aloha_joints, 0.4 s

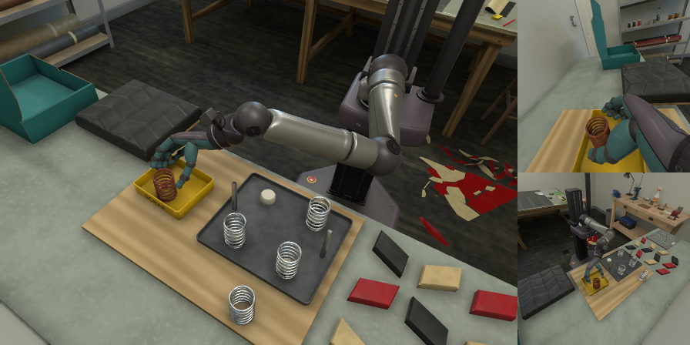R joints -10 95 -115 73 100 55 64, 692 -373 85, 70 -21 -69, -28 -96 1, 71, tips 15 4 125, 21 90 126, 4 90 125, -12 90 122, -27 90 109. Torso joints 566. Base. Camera 1114 38 689, -63 -27 -73, -43 90 4
[-0.180, 1.666, -2.000, 1.281, 1.739, 0.955, 1.116, 0.74, 0.015, 0.004, 0.125, 0.021, 0.090, 0.126, 0.004, 0.090, 0.125, -0.012, 0.090, 0.122, -0.027, 0.090, 0.109, 0.566, 0.000, 0.000, 0.000]

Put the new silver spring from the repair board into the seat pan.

[-0.314, 1.593, -2.029, 1.374, 1.798, 1.015, 0.956, 0.76, 0.015, 0.003, 0.125, 0.021, 0.091, 0.126, 0.004, 0.090, 0.125, -0.012, 0.090, 0.122, -0.027, 0.093, 0.108, 0.562, 0.000, 0.000, 0.000]
